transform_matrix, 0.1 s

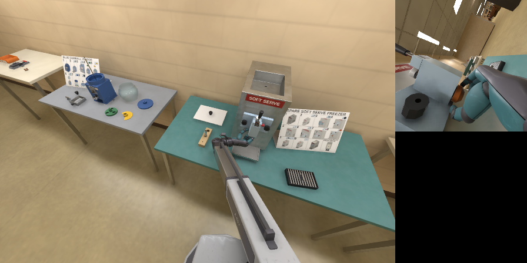R 763 116 208, 83 -47 31, -49 -87 0, 28, tips 15 15 122, 15 81 123, 6 36 86, -9 31 78, -18 32 70. Base. Head 21 48. Camera 27 201 961, 62 24 -75, 36 -93 0
matrix: -0.271 -0.491 0.828 0.763 0.151 -0.871 -0.467 0.116 0.951 -0.002 0.311 0.208; gripper: 0.028; thumb: 0.015 0.015 0.122; index: 0.015 0.081 0.123; middle: 0.006 0.036 0.086; ring: -0.009 0.031 0.078; little: -0.018 0.032 0.070
base: 0.000 0.000 0.000
head: 0.370 0.846

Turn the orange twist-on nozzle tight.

matrix: -0.272 -0.489 0.829 0.764 0.146 -0.872 -0.467 0.116 0.951 -0.006 0.308 0.209; thumb: 0.016 0.016 0.123; index: 0.015 0.079 0.123; middle: 0.006 0.037 0.087; little: -0.018 0.033 0.071
